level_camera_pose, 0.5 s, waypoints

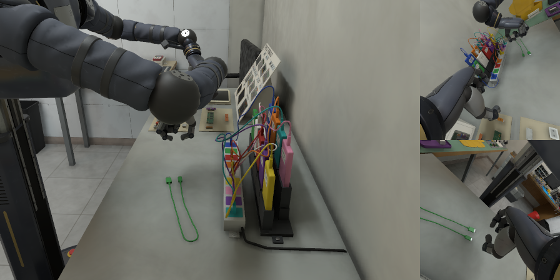R -91 401 819, 0 100 0, -99 0 -12, 10, tips 18 29 106, 18 65 108, 7 44 74, -10 40 66, -21 39 59. L -42 352 1137, 2 97 -25, -50 22 84, 45, tips 15 -6 120, 15 -88 121, 6 -44 74, -10 -40 66, -22 -39 60. Base. Camera 1265, 0 44 90, 100 -1 0
R477600455500600500401500488010t500500500i500500500m500500500r500500500l500500500 L490588534502597475450522584045t500500500i500500500m500500500r500500500l500500500 B500500500

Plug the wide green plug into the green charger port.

R470623452500600500402500478010i499500500
